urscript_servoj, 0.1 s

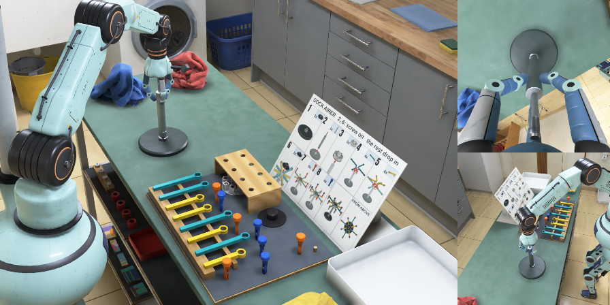R joints -43 44 72 -3 61 -157, 445 421 183, 0 0 -100, -93 -37 0, 23, tips 0 -19 148, 18 10 148, -17 10 148. Torso joints 315. Base. Camera -156 -1247 1158, 38 74 -56, 89 -46 0
servoj([-0.7546, 0.7620, 1.2606, -0.0588, 1.0628, -2.7337])
rq_move(214)
set_thumb([0.000, -0.019, 0.148])
set_index([0.018, 0.010, 0.148])
set_middle([-0.017, 0.010, 0.148])
set_torso([0.315])
set_base([0.000, 0.000, 0.0000])

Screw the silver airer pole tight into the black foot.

servoj([-0.7539, 0.7636, 1.2605, -0.0587, 1.0633, -2.2998])
rq_move(242)
set_thumb([0.000, -0.011, 0.144])
set_index([0.010, 0.005, 0.144])
set_middle([-0.010, 0.006, 0.144])
